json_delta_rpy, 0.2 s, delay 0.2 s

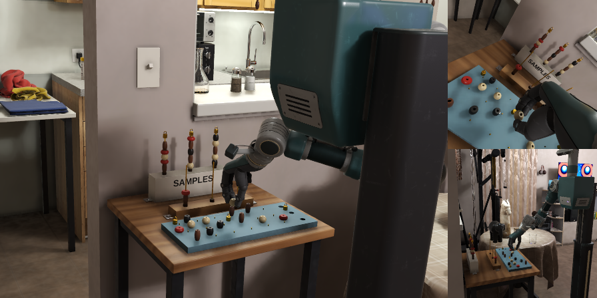R 454 -48 88, 5 0 -100, 100 8 5, 13, tips 15 33 124, 23 63 126, 6 60 125, -10 41 61, -22 40 55. Base. Camera -636 639 574, 83 -49 -26, -50 -87 5

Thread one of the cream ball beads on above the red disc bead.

{"arm": {"position": {"x": 31.9, "y": 14.5, "z": 24.4}, "rotation": {"roll": 0.2, "pitch": -0.4, "yaw": -0.7}, "grip": 0.00, "little": {"little_x": 0.8, "little_y": 0.0, "little_z": -0.9}}}
